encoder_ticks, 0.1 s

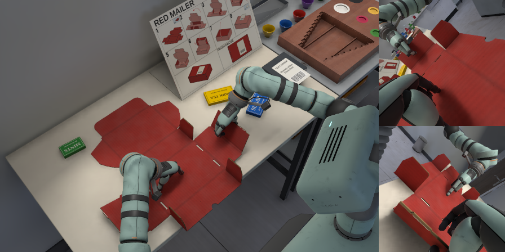R joints 48 45 -26 90 116 -96 -22, 518 -173 44, 1 5 -100, 8 100 5, 19, tips 13 12 90, 15 49 92, 5 37 62. L joints 57 31 -38 81 107 -90 -23, 525 57 11, 0 0 -100, 3 100 0, 60, tips 12 11 103, 12 -86 105, 5 -37 60. Torso joints 212. Base. Camera 34 432 1116, 44 -41 -80, -69 -72 -1
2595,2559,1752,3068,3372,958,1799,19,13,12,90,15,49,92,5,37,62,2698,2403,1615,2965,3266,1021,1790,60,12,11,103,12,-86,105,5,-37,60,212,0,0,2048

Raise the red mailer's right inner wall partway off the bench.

2597,2563,1751,3059,3378,952,1792,16,13,12,90,15,44,92,4,37,62,2693,2397,1612,2954,3258,1023,1780,44,13,7,104,13,-86,104,5,-37,61,212,0,0,2048
